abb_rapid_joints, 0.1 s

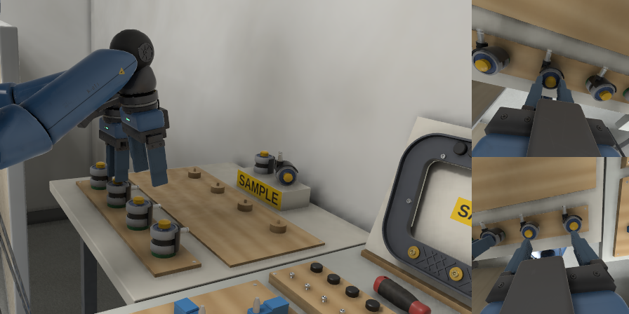R joints -21 -13 134 -4 -111 19, 349 -128 141, 17 0 -99, 1 -100 0, 80. L joints -29 -6 116 0 -110 34, 352 68 77, 0 0 -100, 10 -100 0, 32. Torso joints 755. Base. Camera 19 -932 417, 52 81 -27, 85 -52 7
T_ROB_R: MoveAbsJ [-20.9,-12.9,133.6,-3.7,-111.5,18.8], vmax, fine, tool0;
T_ROB_R: g_MoveTo 80.3;
T_ROB_L: MoveAbsJ [-28.6,-6.2,115.9,-0.2,-109.5,34.0], vmax, fine, tool0;
T_ROB_L: g_MoveTo 31.5;
Set_torso [755.3];
Set_base [0.0,0.0,0.0];

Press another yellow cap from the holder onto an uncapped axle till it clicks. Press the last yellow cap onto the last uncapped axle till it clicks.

T_ROB_L: MoveAbsJ [-30.0,-6.8,121.3,-2.0,-112.0,33.2], vmax, fine, tool0;
T_ROB_L: g_MoveTo 71.5;
Set_base [-0.1,0.0,0.0];
